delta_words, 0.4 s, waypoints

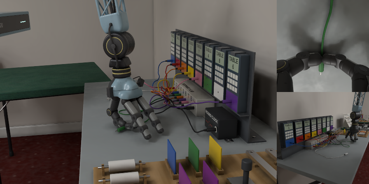R -50 405 1011, 5 100 -3, 74 -6 -68, 0, tips 0 -14 157, 30 120 161, 0 8 159, -30 120 161. Base. Camera 411, -1 27 96, 100 3 0

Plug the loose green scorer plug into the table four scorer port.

R right 1 up 29 away 2 tipnear 3 tipright 3t500502499i500491507m500496498r500491507 B500500500
